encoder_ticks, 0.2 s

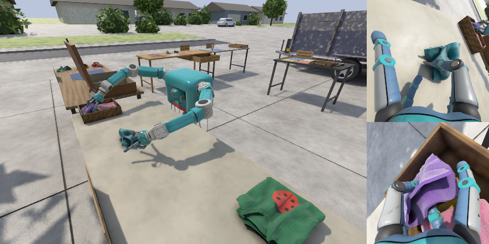R joints 101 47 -105 59 -96 38 46, 762 -289 67, 69 -1 -72, -72 2 -69, 6, tips 0 -28 124, 75 0 122, 0 -9 121, -76 0 122. L joints 75 68 -74 58 -28 56 -77, 652 354 62, 41 -72 -56, 28 -48 83, 40, tips 0 27 124, 92 0 112, 0 -26 123, -90 0 114. Torso joints 299. Base. Camera 892 1174 640, -50 -72 -49, -82 58 -1
3193,2586,859,2723,961,2475,2572,6,0,-28,124,75,0,122,0,-9,121,-76,0,122,2899,2819,1205,2706,1724,2684,1174,40,0,27,124,92,0,112,0,-26,123,-90,0,114,299,0,0,2048

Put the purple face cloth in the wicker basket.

3196,2594,859,2738,967,2488,2572,0,0,-8,115,75,0,122,0,-28,106,-75,0,122,2899,2819,1205,2707,1724,2684,1174,40,0,27,124,96,0,108,0,-26,123,-94,0,110,299,0,0,2048
